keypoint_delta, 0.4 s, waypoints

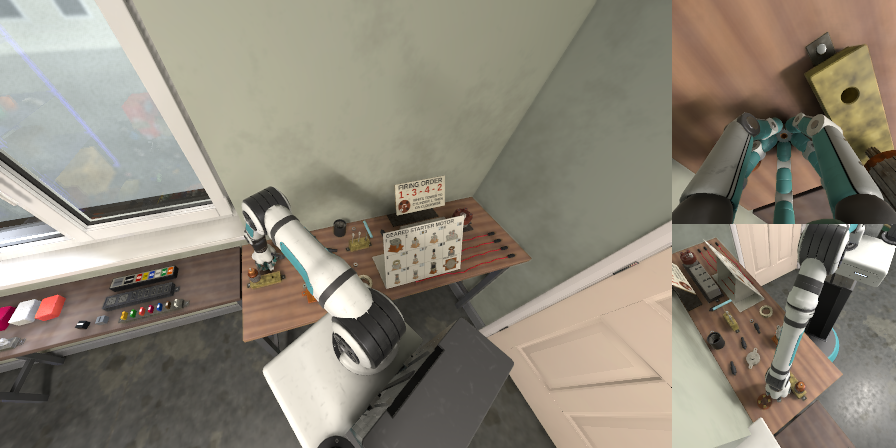R -335 991 566, 0 100 0, -94 0 -34, 18, tips 0 -17 147, 16 -5 147, 10 13 147, -10 14 147, -16 -5 147. Base. Camera 1008, 0 77 64, 100 0 0

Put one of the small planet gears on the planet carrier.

R501500499482501496515500507t500511494i484504490m491487490r509487490l515504490 B500500500
